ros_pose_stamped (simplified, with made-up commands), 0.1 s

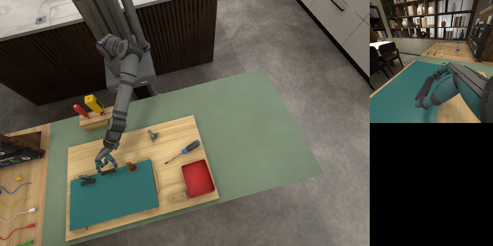R 670 -108 978, 72 0 -70, 0 -100 0, 42, tips 14 3 105, 12 77 106, 5 38 53. Base. Camera 920 246 1774, -43 4 -90, 25 96 -8
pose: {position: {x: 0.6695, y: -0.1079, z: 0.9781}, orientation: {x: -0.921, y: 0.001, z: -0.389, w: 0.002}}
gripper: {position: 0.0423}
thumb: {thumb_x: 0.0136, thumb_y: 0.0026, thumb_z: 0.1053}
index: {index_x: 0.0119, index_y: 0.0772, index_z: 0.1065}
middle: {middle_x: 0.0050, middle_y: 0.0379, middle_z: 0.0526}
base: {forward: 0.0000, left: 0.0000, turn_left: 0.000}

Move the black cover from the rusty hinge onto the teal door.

pose: {position: {x: 0.6681, y: -0.1358, z: 0.9378}, orientation: {x: -0.921, y: 0.001, z: -0.390, w: 0.001}}
gripper: {position: 0.0271}
thumb: {thumb_x: 0.0129, thumb_y: 0.0137, thumb_z: 0.1064}
index: {index_x: 0.0127, index_y: 0.0645, index_z: 0.1074}
middle: {middle_x: 0.0050, middle_y: 0.0379, middle_z: 0.0525}
base: {forward: 0.0000, left: 0.0002, turn_left: 0.000}
